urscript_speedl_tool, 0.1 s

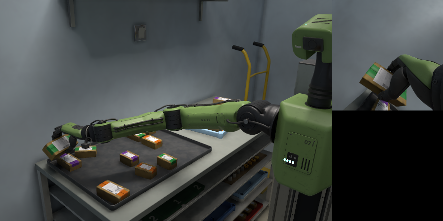R -425 547 1086, -58 78 25, -71 -63 31, 57, tips 16 7 125, 21 79 125, 4 79 125, -13 80 122. Base. Camera 1438, 1 34 94, 100 -2 0

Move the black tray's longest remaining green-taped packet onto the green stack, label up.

speedl(in_tool([-0.037, 0.013, -0.025, 0.20, -0.38, 0.62]), a=5)
rq_move(142)
set_thumb([0.000, 0.000, 0.000])
set_index([0.000, 0.000, 0.000])
set_middle([0.000, 0.000, 0.000])
set_ring([0.000, 0.000, 0.000])
set_base([0.000, 0.000, 0.00])
